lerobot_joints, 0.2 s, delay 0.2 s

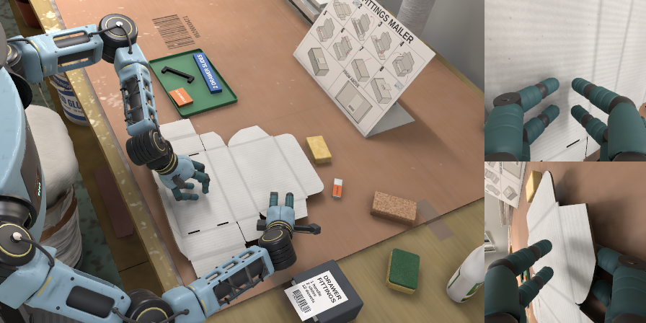R joints 48 22 -43 60 93 -51 110, 658 -57 34, 39 78 -49, -7 -50 -86, 28, tips 18 -22 131, 19 22 131, -19 23 131, -19 -23 131. L joints 87 27 -105 117 47 -82 -77, 467 50 33, 54 4 -84, 84 7 54, 13, tips 19 15 131, 19 -15 131, -19 -15 131, -19 15 131. Torso joints 637. Base. Camera 270 -739 1061, 24 62 -75, 96 -28 8
{"right_j1.pos": 48.3, "right_j2.pos": 21.9, "right_j3.pos": -42.9, "right_j4.pos": 59.8, "right_j5.pos": 93.5, "right_j6.pos": -50.5, "right_j7.pos": 109.6, "right_grip.pos": 25, "right_thumb_x.pos": 18.3, "right_thumb_y.pos": -22.2, "right_thumb_z.pos": 131.4, "right_index_x.pos": 18.6, "right_index_y.pos": 22.0, "right_index_z.pos": 130.7, "right_middle_x.pos": -18.6, "right_middle_y.pos": 22.8, "right_middle_z.pos": 131.0, "right_ring_x.pos": -18.6, "right_ring_y.pos": -22.7, "right_ring_z.pos": 131.3, "left_j1.pos": 87.0, "left_j2.pos": 27.0, "left_j3.pos": -105.5, "left_j4.pos": 117.1, "left_j5.pos": 46.7, "left_j6.pos": -81.8, "left_j7.pos": -77.2, "left_grip.pos": 12, "left_thumb_x.pos": 18.6, "left_thumb_y.pos": 14.6, "left_thumb_z.pos": 131.1, "left_index_x.pos": 18.6, "left_index_y.pos": -14.6, "left_index_z.pos": 131.2, "left_middle_x.pos": -18.6, "left_middle_y.pos": -14.6, "left_middle_z.pos": 131.1, "left_ring_x.pos": -18.6, "left_ring_y.pos": 14.9, "left_ring_z.pos": 131.0, "t1.pos": 637.1, "forward.pos": 0.0, "left.pos": 0.0, "turn_left.pos": 0.0}

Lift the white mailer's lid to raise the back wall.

{"right_j1.pos": 48.6, "right_j2.pos": 21.5, "right_j3.pos": -42.9, "right_j4.pos": 59.0, "right_j5.pos": 93.6, "right_j6.pos": -50.6, "right_j7.pos": 109.2, "right_grip.pos": 25, "right_thumb_x.pos": 18.3, "right_thumb_y.pos": -22.2, "right_thumb_z.pos": 131.4, "right_index_x.pos": 18.6, "right_index_y.pos": 22.3, "right_index_z.pos": 130.7, "right_middle_x.pos": -18.6, "right_middle_y.pos": 22.9, "right_middle_z.pos": 131.0, "right_ring_x.pos": -18.6, "right_ring_y.pos": -22.6, "right_ring_z.pos": 131.5, "left_j1.pos": 84.7, "left_j2.pos": 26.3, "left_j3.pos": -107.4, "left_j4.pos": 115.3, "left_j5.pos": 43.6, "left_j6.pos": -80.0, "left_j7.pos": -76.3, "left_grip.pos": 12, "left_thumb_x.pos": 18.6, "left_thumb_y.pos": 14.6, "left_thumb_z.pos": 131.2, "left_index_x.pos": 18.6, "left_index_y.pos": -14.5, "left_index_z.pos": 131.4, "left_middle_x.pos": -18.6, "left_middle_y.pos": -14.6, "left_middle_z.pos": 131.1, "left_ring_x.pos": -18.6, "left_ring_y.pos": 15.0, "left_ring_z.pos": 131.1, "t1.pos": 637.0, "forward.pos": 0.0, "left.pos": 0.0, "turn_left.pos": 0.0}
